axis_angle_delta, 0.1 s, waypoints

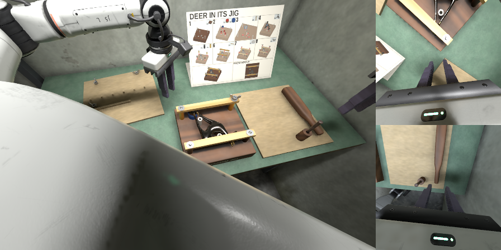R 630 -298 163, 0 0 -100, 61 -79 0, 44. L 447 279 132, 0 -1 -100, -100 1 0, 31. Base. Head 28 59. Camera 130 31 540, 46 24 -86, 46 -89 0

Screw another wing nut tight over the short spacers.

right position: 0.0 0.1 0.0; rotation: -0.89 -0.45 0.04 0.1
left position: -1.2 3.2 -0.6; rotation: 0.34 0.45 -0.83 0.8
base: 0.0 0.0 0.0
